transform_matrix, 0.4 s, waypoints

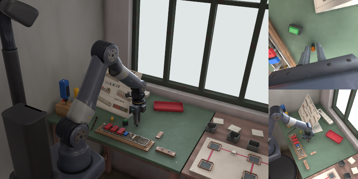R 486 -93 31, 0 0 -100, 100 -1 0, 21. Base. Camera -666 -685 882, 79 42 -45, 48 -87 3
matrix: 0.007 1.000 -0.003 0.486 1.000 -0.007 -0.001 -0.093 -0.001 -0.003 -1.000 0.031; gripper: 0.021
base: 0.000 0.000 0.000

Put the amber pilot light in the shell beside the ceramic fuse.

matrix: 0.013 1.000 -0.005 0.485 1.000 -0.013 -0.001 -0.094 -0.001 -0.005 -1.000 0.030; gripper: 0.008
